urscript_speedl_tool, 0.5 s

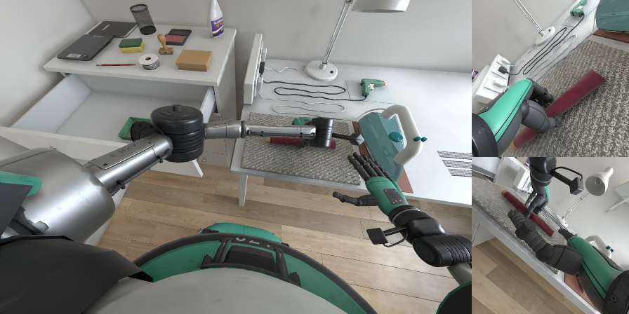R 365 497 158, -1 94 35, -3 -35 93, 94, tips 118 39 41, 26 144 97, 4 154 102, -18 145 97, -40 123 85. L 241 499 354, 0 100 7, -23 7 -97, 23, tips 16 -20 125, 21 -59 127, 3 -57 127, -13 -56 122, -27 -49 109. Base. Camera 534, -2 87 49, 100 2 0

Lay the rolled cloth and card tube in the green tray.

speedl(in_tool([0.000, 0.000, 0.000, 0.00, 0.00, 0.00]), a=5) # right
rq_move(6) # right
set_thumb([0.000, 0.000, 0.000]) # right
set_index([0.000, 0.000, 0.000]) # right
set_middle([0.000, 0.000, 0.000]) # right
set_ring([0.000, 0.000, 0.000]) # right
set_little([0.000, 0.000, 0.000]) # right
speedl(in_tool([-0.038, 0.012, -0.098, -0.22, 0.01, 0.00]), a=5) # left
rq_move(233) # left
set_thumb([0.000, 0.000, 0.000]) # left
set_index([0.000, 0.000, 0.000]) # left
set_middle([0.000, 0.000, 0.000]) # left
set_ring([0.000, 0.000, 0.000]) # left
set_little([0.000, 0.000, 0.000]) # left
set_base([0.000, 0.000, 0.000])
